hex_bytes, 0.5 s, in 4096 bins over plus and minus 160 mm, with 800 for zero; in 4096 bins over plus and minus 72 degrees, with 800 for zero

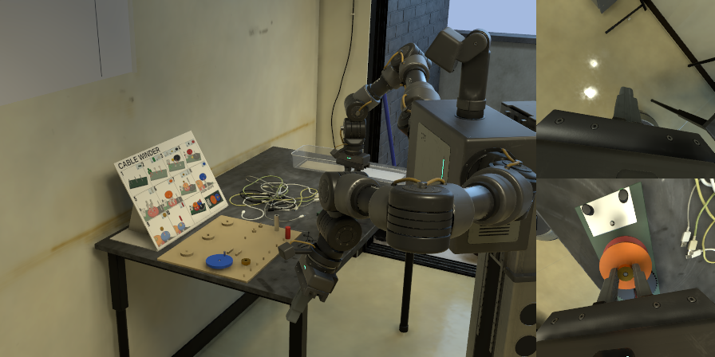R 298 829 2212, 0 100 0, -75 0 67, 25. L 52 722 1178, -42 91 -5, -12 0 99, 0. Base. Camera 925, 0 34 94, 100 0 0

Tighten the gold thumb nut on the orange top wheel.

80A806801800805DF9FFD800800800800800800FFF800800800
